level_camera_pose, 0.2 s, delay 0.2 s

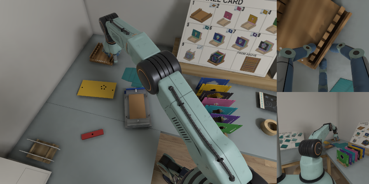R -140 612 653, -9 96 26, 97 15 -21, 33, tips 0 -25 147, 21 13 147, -21 12 147. Base. Camera 638, 0 83 56, 100 0 0
R465653413491596526597515479033t500500500i500500500m500500500 B500500500

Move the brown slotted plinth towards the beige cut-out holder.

R465652413491596526597515479024t500499499i493496500m506496500
